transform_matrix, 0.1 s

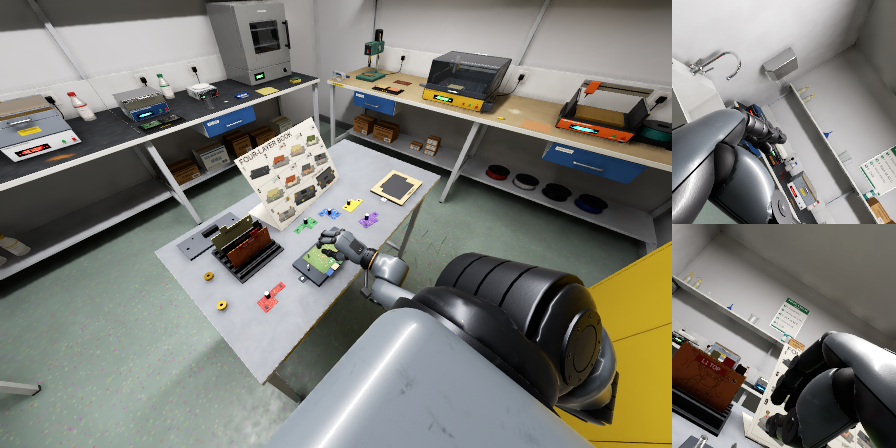R 436 -316 108, 79 25 -57, 57 7 82, 9, tips 16 30 124, 24 55 122, 6 56 122, -13 38 63. L 297 521 451, 83 -53 15, -54 -84 1, 96, tips 17 13 122, 29 -106 123, 6 -107 125, -18 -107 121. Base. Head -44 47. Camera 107 -55 663, 49 -47 -73, -69 -72 0
right matrix: -0.244 0.568 0.786 0.436 0.966 0.072 0.247 -0.316 0.084 0.820 -0.567 0.108; gripper: 0.009; thumb: 0.016 0.030 0.124; index: 0.024 0.055 0.122; middle: 0.006 0.056 0.122; ring: -0.013 0.038 0.063
left matrix: -0.124 -0.537 0.835 0.297 0.086 -0.844 -0.530 0.521 0.989 0.006 0.151 0.451; gripper: 0.096; thumb: 0.017 0.013 0.122; index: 0.029 -0.106 0.123; middle: 0.006 -0.107 0.125; ring: -0.018 -0.107 0.121
base: 0.000 0.000 0.000
head: -0.768 0.823

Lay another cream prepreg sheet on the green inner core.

right matrix: -0.276 0.696 0.663 0.480 0.953 0.108 0.283 -0.287 0.126 0.710 -0.693 0.139; gripper: 0.013; thumb: 0.016 0.031 0.124; index: 0.025 0.062 0.125; middle: 0.006 0.061 0.124; ring: -0.013 0.040 0.066
left matrix: -0.123 -0.537 0.835 0.297 0.086 -0.844 -0.530 0.521 0.989 0.006 0.150 0.451
